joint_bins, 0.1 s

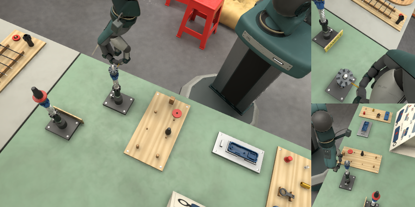R joints 22 30 89 46 50, 613 -185 181, 3 49 -87, 37 -81 -45, 0, tips 18 36 106, 19 53 108, 7 44 67. Torso joints 587. Camera 831 161 718, -35 -30 -89, -75 66 7

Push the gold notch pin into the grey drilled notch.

127 129 126 129 129 0 128 128 128 128 128 128 128 128 128 128
